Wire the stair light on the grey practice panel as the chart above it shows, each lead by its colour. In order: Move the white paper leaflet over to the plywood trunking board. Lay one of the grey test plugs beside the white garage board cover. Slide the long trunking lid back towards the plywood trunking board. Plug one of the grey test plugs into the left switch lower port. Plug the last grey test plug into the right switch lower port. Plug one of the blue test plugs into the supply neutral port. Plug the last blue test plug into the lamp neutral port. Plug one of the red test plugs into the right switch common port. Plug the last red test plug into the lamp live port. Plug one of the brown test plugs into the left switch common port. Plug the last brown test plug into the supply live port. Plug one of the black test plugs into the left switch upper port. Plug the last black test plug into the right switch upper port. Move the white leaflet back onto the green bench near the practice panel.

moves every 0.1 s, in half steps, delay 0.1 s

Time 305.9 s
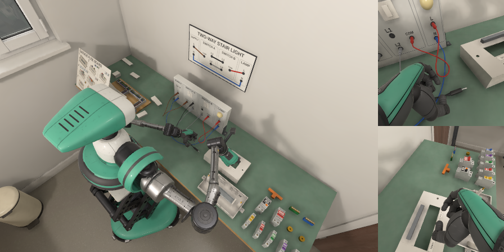C554 R565743377515586549570526433013t517527606i517567608m506544574r490540566l478539560e518696287 L513776416532590470432500427013t517473606i517433607m507457574r490460566l478461560e404753446

L501502498
L512514484
L524528473500502500500
L524538473
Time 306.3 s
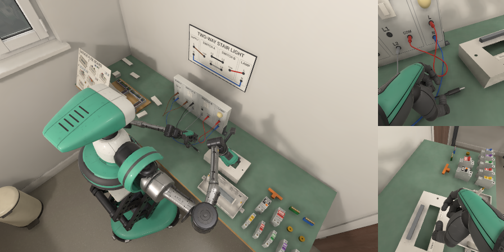C554 R565743377515586549570526433013t517527606i517567608m506544574r490540566l478539560e518696287 L516779413532590470432500427013t517473606i517433607m507457574r490460566l478461560e406754444

L516538481500502500500
L508532490
L501522498
L500510500
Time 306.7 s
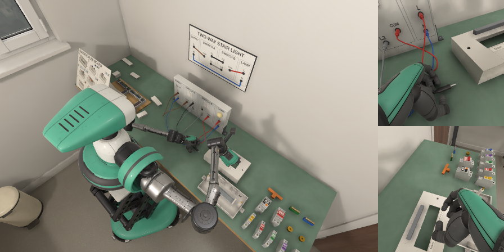C554 R565743377515586549570526433013t517527606i517567608m506544574r490540566l478539560e518696287 L518786410532590470431500428013t517473606i517433607m507457574r490460566l478461560e407755441

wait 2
L500500500
L500504500
L498508501
L500500500
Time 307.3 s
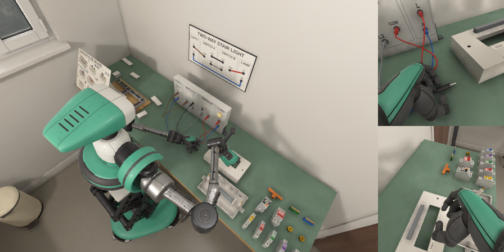C554 R565743377515586549570526433013t517527606i517567608m506544574r490540566l478539560e518696287 L518787410532590470431500428013t517473606i517433607m507457574r490460566l478461560e407756441

L500498500t500501501
hold
hold
hold
